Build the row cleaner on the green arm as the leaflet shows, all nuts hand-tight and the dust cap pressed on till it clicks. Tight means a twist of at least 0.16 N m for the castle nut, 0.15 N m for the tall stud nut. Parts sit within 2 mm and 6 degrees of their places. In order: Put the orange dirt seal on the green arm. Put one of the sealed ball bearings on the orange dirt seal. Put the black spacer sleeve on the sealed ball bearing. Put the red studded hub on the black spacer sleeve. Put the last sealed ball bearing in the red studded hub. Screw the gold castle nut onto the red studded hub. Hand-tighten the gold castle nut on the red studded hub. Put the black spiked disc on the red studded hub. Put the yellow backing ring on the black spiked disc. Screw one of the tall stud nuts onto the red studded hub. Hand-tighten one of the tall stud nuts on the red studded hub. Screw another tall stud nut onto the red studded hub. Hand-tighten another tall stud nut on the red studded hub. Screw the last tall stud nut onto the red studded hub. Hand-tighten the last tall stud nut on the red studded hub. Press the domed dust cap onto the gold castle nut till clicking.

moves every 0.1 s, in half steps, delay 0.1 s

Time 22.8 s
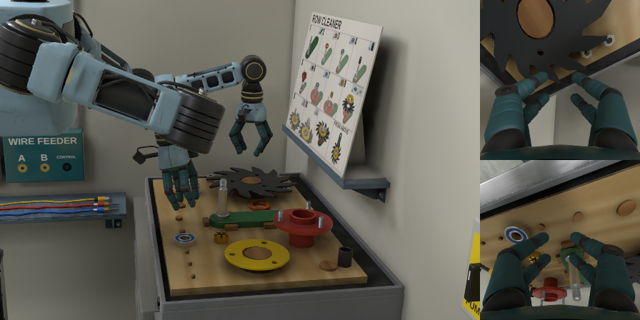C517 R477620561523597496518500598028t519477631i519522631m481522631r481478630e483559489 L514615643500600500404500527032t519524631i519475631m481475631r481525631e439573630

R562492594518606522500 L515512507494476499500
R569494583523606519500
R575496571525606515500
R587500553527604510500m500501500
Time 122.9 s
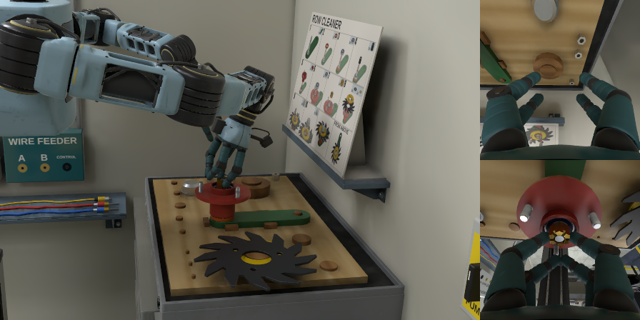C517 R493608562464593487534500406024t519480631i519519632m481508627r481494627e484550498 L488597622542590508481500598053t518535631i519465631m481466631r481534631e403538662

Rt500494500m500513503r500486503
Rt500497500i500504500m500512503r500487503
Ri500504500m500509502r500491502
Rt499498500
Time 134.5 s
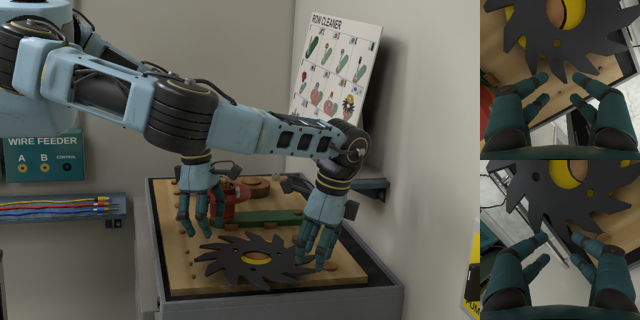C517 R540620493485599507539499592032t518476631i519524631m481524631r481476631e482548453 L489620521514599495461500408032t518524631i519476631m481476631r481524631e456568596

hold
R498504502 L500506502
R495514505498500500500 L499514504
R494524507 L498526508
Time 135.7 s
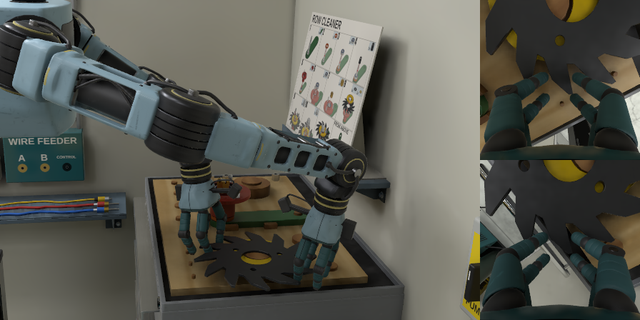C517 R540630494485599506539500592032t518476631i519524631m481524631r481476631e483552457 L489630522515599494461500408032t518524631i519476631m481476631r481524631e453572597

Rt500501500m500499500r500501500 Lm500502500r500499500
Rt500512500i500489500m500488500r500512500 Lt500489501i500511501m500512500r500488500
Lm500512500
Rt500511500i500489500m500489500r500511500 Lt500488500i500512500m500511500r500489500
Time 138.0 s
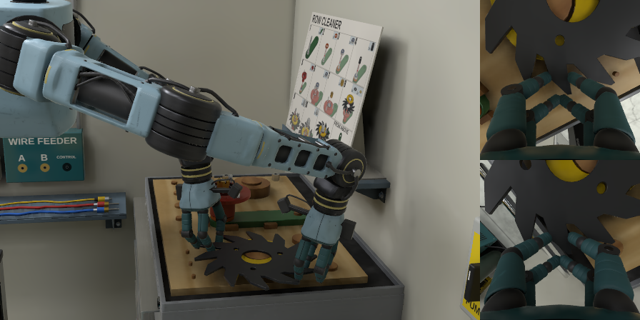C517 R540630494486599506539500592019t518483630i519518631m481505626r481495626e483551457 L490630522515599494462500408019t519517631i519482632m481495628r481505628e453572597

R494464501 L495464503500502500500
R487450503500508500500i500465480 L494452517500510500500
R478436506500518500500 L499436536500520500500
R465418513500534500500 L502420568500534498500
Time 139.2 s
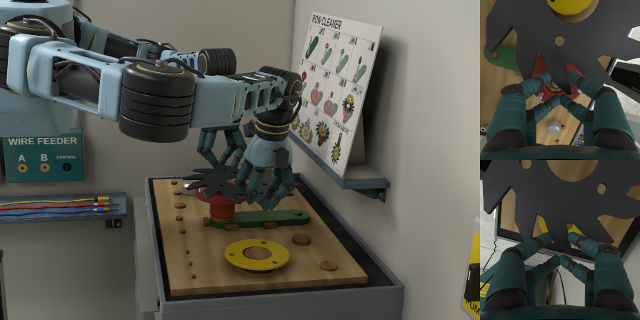C517 R514600510495599513590499543019t518483630i519518631m481505626r481495626e476540439 L496601565507599485410500457019t519517631i519482632m481495628r481505628e448557632

R397512604504562503500e524512542 L522512623500562500500
R409518594504554503500e527514548 L520518602500556500500
R422518580504546501500 L516520581500548500500
R441516561502536500500 L511516557500536500500
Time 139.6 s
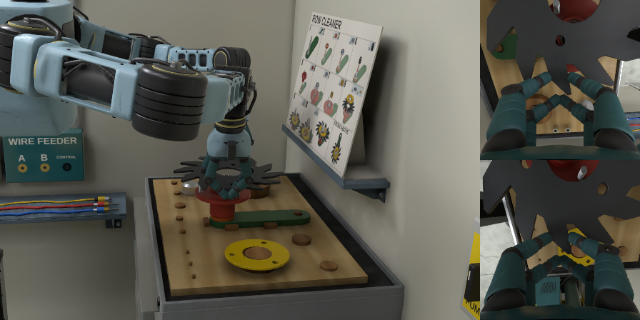C517 R498603528499599514600500509019t519483630i519518631m481505626r481495626e479542445 L500603585501599483400500492019t519517631i519482632m481495628r481505628e440554643

R456510544502526500500 L506510540502526500500
R475504523 L501504523
R488498510502506500500
L498498502
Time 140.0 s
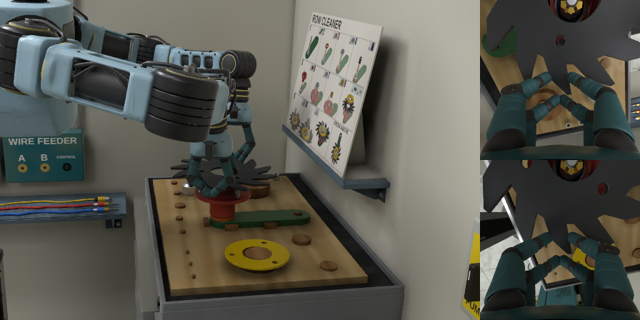C517 R491606536501599514600500494019t519483630i519518631m481505626r481495626e483544452 L501605592499599484400500506018t519517631i519482632m481495628r481505628e439554644

R496496497
Li501539476
R498498498 Li501539476
R499506496 L494504499i501539476
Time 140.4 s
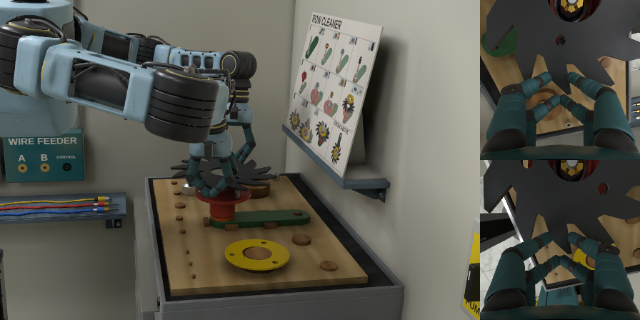C517 R491606536501599515600500494019t519483630i519518631m481505626r481495626e483544452 L502606592499599484400500506018t519517631i519482632m481495628r481505628e439554644

R502514492500498500500 L493514496498498500500i501539476
R502520492500496500500 L493520494i501539476
R500518492 L493518494500496500500i501539476
R497516495 L495516497t499475488i501539476
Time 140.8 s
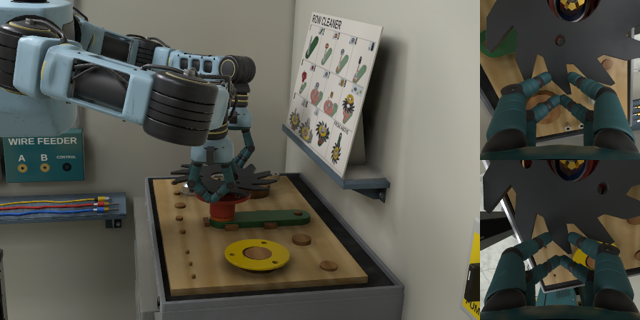C517 R492609535500599514600500496019t519483630i519518631m481505626r481495626e482545452 L501609592499599484400500505018t519517631i519482632m481495628r481505628e438555644

R496512497502500498500 L494512499i501539476
R498506498 L496506499i501539476
Li502539476
Li501539476
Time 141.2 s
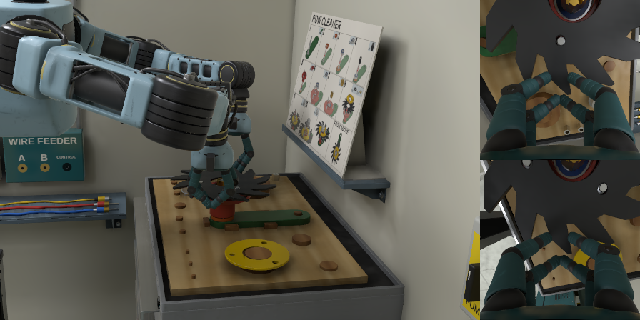C517 R492612535501599515600500497019t519483630i519518631m481505626r481495626e482546451 L501612592499599484400499503019t518517631i519482632m481495628r481505628e438556644

R496496497 Li501539476
Li501539476
R496498499 L496496499i501539476
R496506499t500523490i500465479 L496504501i501539476
R496514497 L496514501i501539476
R496520497 L496520499i501539476
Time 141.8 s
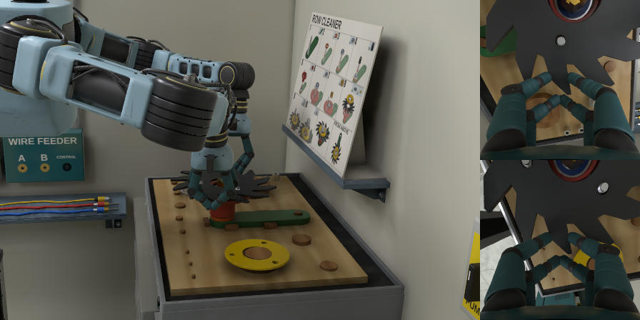C517 R492612535501599515600500497019t519483630i519518631m481505626r481495626e482547451 L501612592499599484400499504019t518517631i519482632m481495628r481505628e438556644

R498520498 L496520499i501539476
R498512498 L496512499i501539476
L496504499i501539476
Li501539476
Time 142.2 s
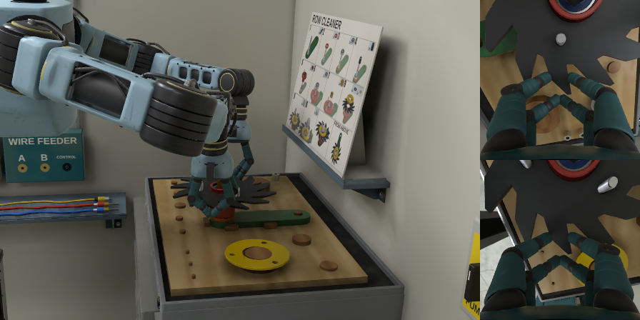C517 R492616535501599515600500496019t519483630i519518631m481505626r481495626e482549452 L501616592499599484400499504019t518517631i519482632m481495628r481505628e438558643

Li501539476
Li501539476
R496496497500500500500 L498494500500500500500
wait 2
L496496499
R498498500t500520492i500469483m500482489r500518490 L496500499t500479491i501534481m500521486r500479486
Rt500508497i500486494m500492496r500508496 Lt500491497i501516494m500509495r500491495
Rt500499500i500501500m500501500r500499500 Lt500501500i500499500m500499500r500501500
Rt500497500i500503500m500504500r500496500 Lt500503500i500497500m500496500r500504500
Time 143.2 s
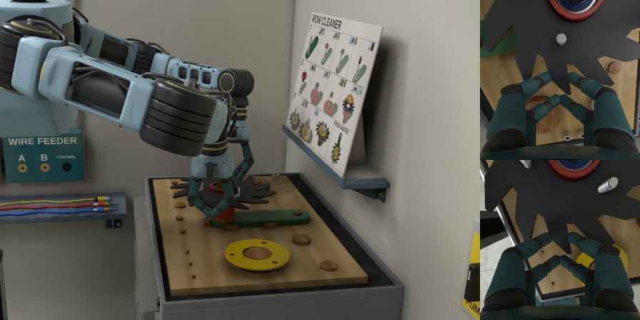C517 R492616535501599515600500497019t518482630i519518631m481505626r481495626e482549452 L501616592499599484400500503019t518517631i519481632m481495628r481505628e438558643

Rt500496500i500504500m500506500r500494500 Lt500505500i500496500m500494500r500506500
Rt500494500i500505500m500512502r500489502 Lt500508499i500493499m500486501r500514501
Ri500505500m500513503r500487503 Lt500506500m500486502r500514502
Rt500498500i500502500m500512503r500488503 Lt500502500i500498499m500488502r500512502
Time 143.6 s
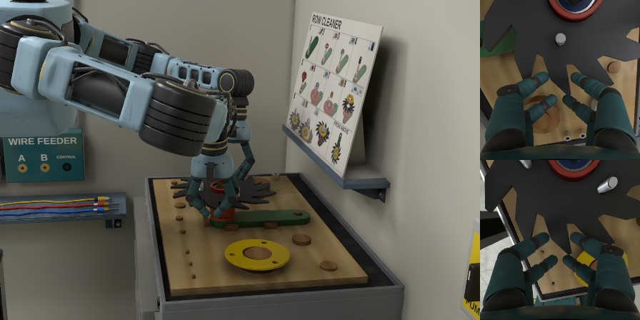C517 R492616535501599515600500496030t518477631i519523631m481514628r481487627e482549452 L501616592499599484400500503032t518523631i519476632m481486629r481514629e438558643

Rm500508502r500492502 Li500501500m500493502r500507502
Rm500504502r500496502
Rm500502501r500498501 Li500502500
Rm500501501
hold
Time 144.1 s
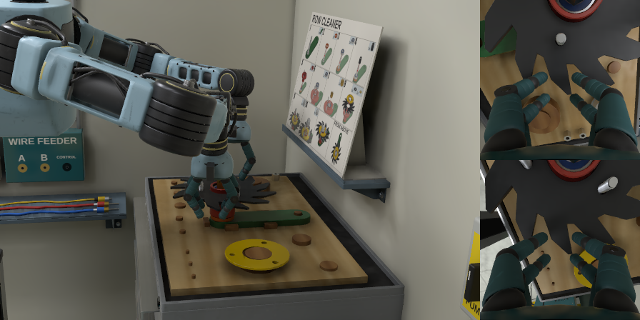C517 R492616535501599515600500496033t518476631i519524631m481524631r481477631e482549452 L501616592499599484400500504032t519524631i519476631m481476631r481524631e438558643

hold
Lt501501500
Rr500499500
L497498495
L497498495500502498500
R496500497
hold
Lt500501501
hold
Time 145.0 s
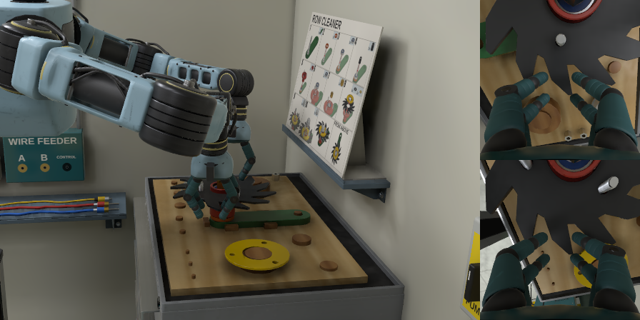C517 R492616535501599515600500496033t518476631i519524631m481524631r481476631e482549452 L501616592500599484400500504032t519524631i519476631m481476631r481524631e438558643

R498496498
R500480498 L497482495
R503458495500496500500t500498500i500502500m500502500r500498500 L498462491500504500500t500504500i500498500m500498500r500502500
R526444483500474500500 L495444473502514500500
R558442467498448500500 L492436447504528501500m500498500r500502500
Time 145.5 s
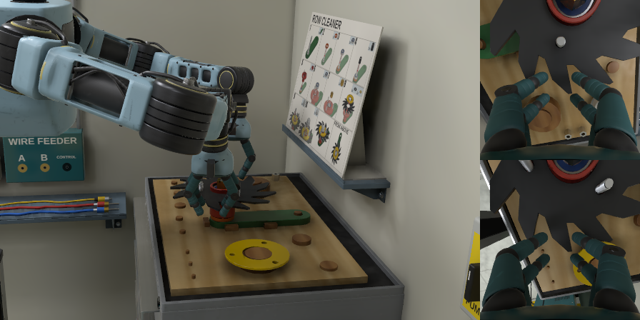C517 R492613535501599515600500497033t518475631i519525631m481524631r481476631e482548451 L501614591499599484400500505032t519524632i519476631m481476631r481524631e438557643

R592462449496420499500 L491432414506544499500t500500499
R617488438494400499500 L490434388509558498500t500499500
R626520434495390497500 L488444367509568496500
R625542436496386497500e514504533 L485456354509572496500
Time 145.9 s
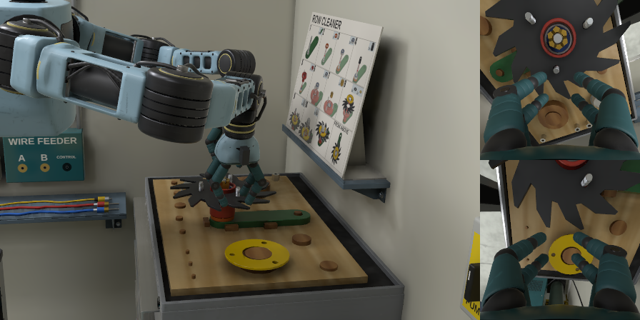C517 R506606527495599512592500538037t518474631i519526631m481526631r481474631e481543449 L499602578497599488404500528036t519527631i519474631m481474631r481526631e446554637

R616558442497386495500 L480472349509572494500e569478392
R609564447497390493500 L476484346507572493500e561478382
R590558457497404493500 L474492346508572491500
R570548465497424493500 L474498346506572491500
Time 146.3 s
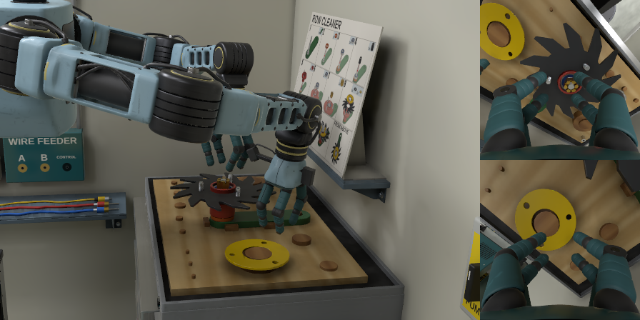C517 R528615516489599506547500588037t518474631i519526631m481526631r481474631e484545456 L497596552496600496426500567036t519526631i519474631m481474631r481526631e458550619

R541530480497450493500 L477520352504576489500
L477550365502584488500
R502504498 L482584398501584486500
L488610440498578487500
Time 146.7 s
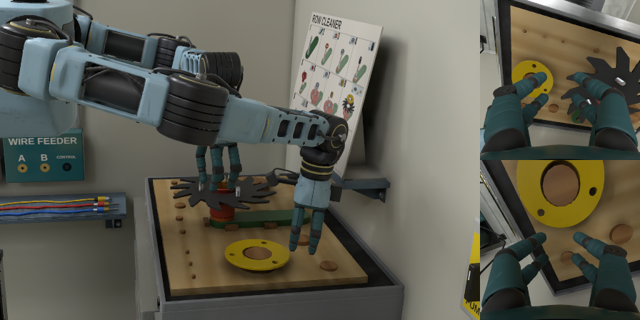C517 R537622512490600501513500599037t518474631i519526631m481526631r481474631e485548463 L494600526501600501464499593036t519526631i519474631m481474631r481526631e463549596

R497500504 L493610474498562489500
L497594493498548491500e491528492
R497500504500500500500 L498560500497530493500e494516499
hold
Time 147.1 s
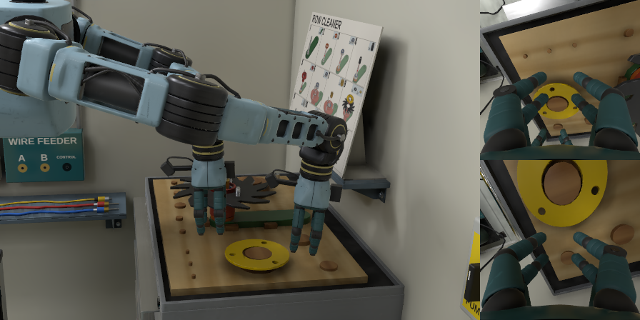C517 R538622512491600501512500599037t518474631i519526631m481526631r481474631e485548463 L492618517507600500505499600036t519526631i519474631m481474631r481526631e461555588

L498508502
hold
hold
hold
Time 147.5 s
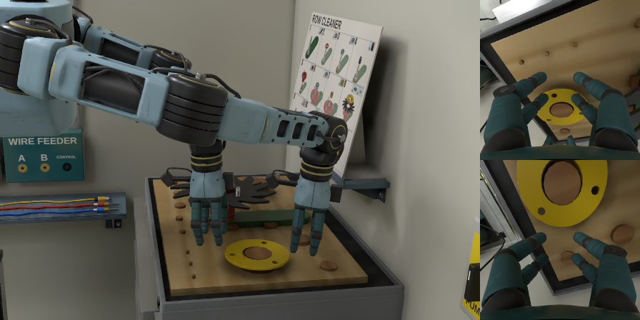C517 R538622511491600501512500599037t518474631i519526631m481526631r481474631e485548463 L492622517508600499512500599036t519526631i519474631m481474631r481526631e461556589

hold
R497498504 L497500504
R497496505 L497500505
hold
hold
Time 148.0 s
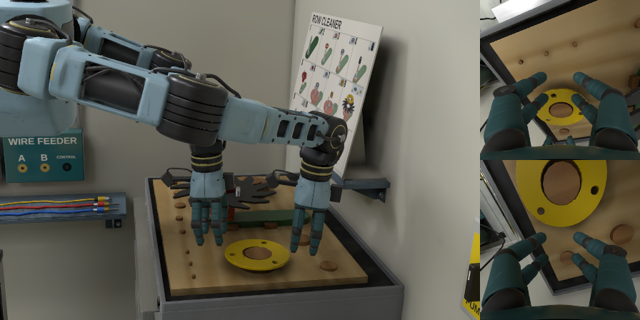C517 R538622512491600501512500599037t518474631i519526631m481526631r481474631e485548463 L493622517508600499511500599036t519526631i519474631m481474631r481526631e461556589

hold
R497508504 L497508504
R497518504 L499518504
R497530504 L499528504
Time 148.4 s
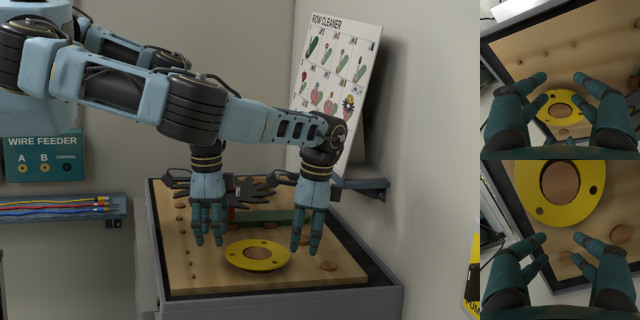C517 R538623512491600501512500599037t518474631i519526631m481526631r481474631e486548463 L492623518508600499511500599036t519526631i519474631m481474631r481526631e461556589

R497534504 L499534504
R495534503 L497534504
R496530501 L498530502
R496520501 L496522501500500498500
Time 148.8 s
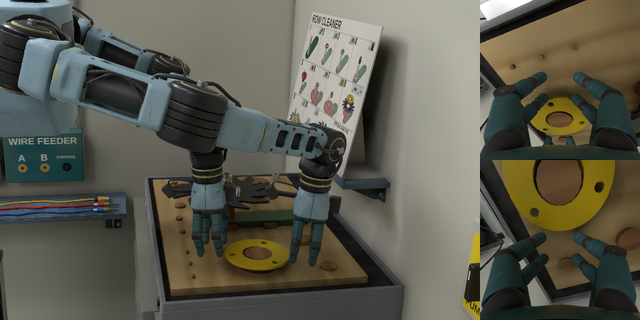C517 R538629513491600501512500599037t518474631i519526631m481526631r481474631e485551466 L493629518508600499511500599036t519526631i519474631m481474631r481526631e460558589

R496512501 L498512502
L500504502
R493502503 L502500502500500500500
R489500502 L506500501
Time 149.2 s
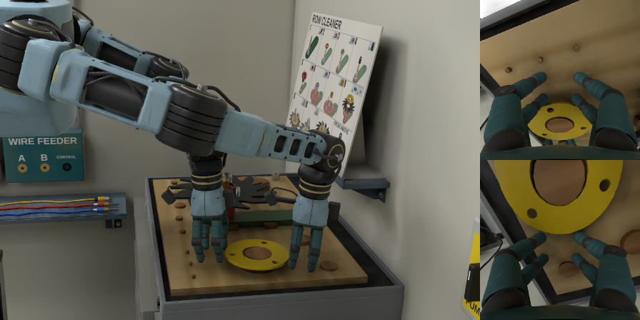C517 R537631513491600501512500599037t518474631i519526631m481526631r481474631e485552466 L493631518509600499511500599036t519526631i519474631m481474631r481526631e459560588

R485498503 L508500502
R485498503 L508498500
R485498503 L508498500
R485498501i500499500 L508498500
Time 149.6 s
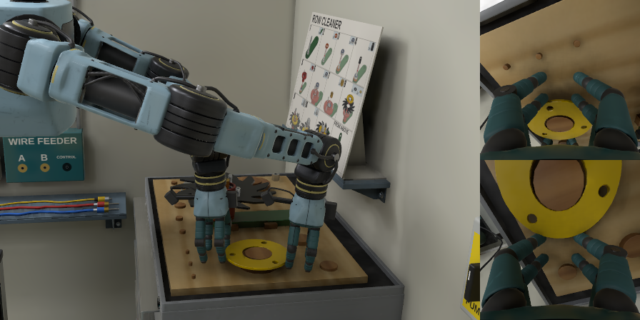C517 R536631513492600501512500599037t518474631i519527631m481526631r481474631e485552465 L494631518508600499512500599036t519526631i519474631m481474631r481526631e459560587

R485498503500498500500 L508498502
Rt501501501 L508498502
Ri500497500
Rt501502500i500495499m500496499r500503500 Lm500502500
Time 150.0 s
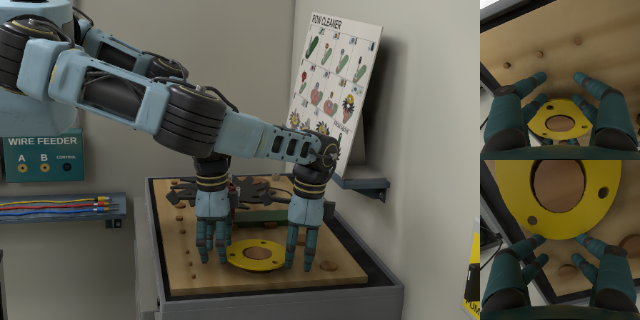C517 R536631513492600501512500599039t518473631i519528631m481526631r481474631e485552464 L495631517508600499512500599036t519526631i519474631m481472631r481527631e459560586

Rt501505499i500490498m500491498r500508499
Rt501504498i500492498m500493498r500506499 Lm500503500r500498500
R487498503t501502499i500495499m500498500r500501500 L505496503m500504499
R487492503t501501499i500496499m500502500r500497500 L505490503
R487484503t501501500i500497499m500504501 L505482503r500497500
